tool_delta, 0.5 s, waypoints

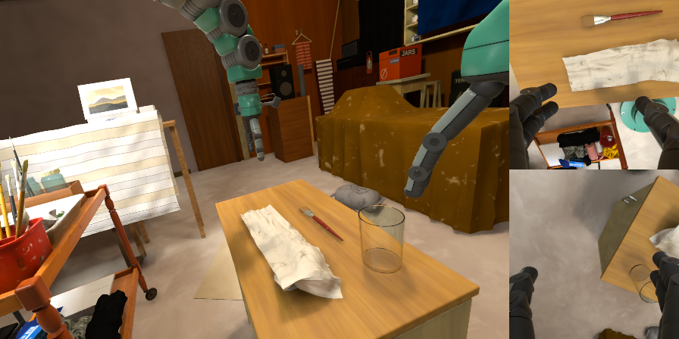R 204 113 173, 0 100 0, -70 0 71, 126, tips 0 -75 146, 12 74 147, -12 74 147. L -18 143 619, -1 100 0, 13 0 -99, 89, tips 0 57 146, 12 -50 147, -12 -50 147. Camera 374, -6 30 95, 98 18 0

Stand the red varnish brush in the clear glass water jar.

R500500500500500500500 L569527549500501577463t500484494i500523483m500523483
